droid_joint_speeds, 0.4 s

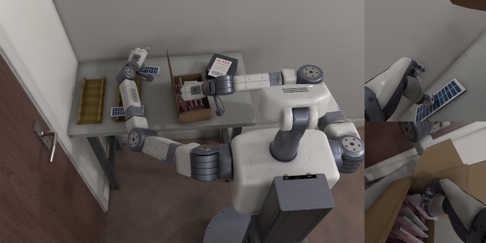R joints 84 -1 -91 91 53 -36 0, 480 276 883, 49 30 -82, -18 95 24, 0, tips 15 40 124, 23 53 125, 7 53 125, -10 43 56, -22 42 51. L joints 46 42 -19 55 94 -38 -59, 766 445 845, 60 -15 -79, -72 32 -61, 50, tips 15 -3 124, 15 -92 126, 6 -43 74, -10 -40 66, -22 -39 59. Torso joints 567. Base. Camera -432 289 2049, 56 0 -83, -5 -100 -4

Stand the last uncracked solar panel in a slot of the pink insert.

[-0.02, 0.01, 0.00, 0.01, 0.04, 0.01, 0.01, 1.00, 0.000, 0.000, 0.000, 0.000, 0.000, 0.000, 0.000, 0.000, 0.000, 0.000, 0.000, 0.000, 0.000, 0.000, 0.000, 0.15, 0.23, -0.30, 0.32, -0.45, -0.12, 0.84, 0.54, -0.006, -0.035, -0.014, 0.000, 0.027, -0.035, 0.000, 0.000, 0.000, 0.000, 0.000, 0.000, 0.000, 0.000, 0.000, 0.000, 0.000, 0.000, 0.000]
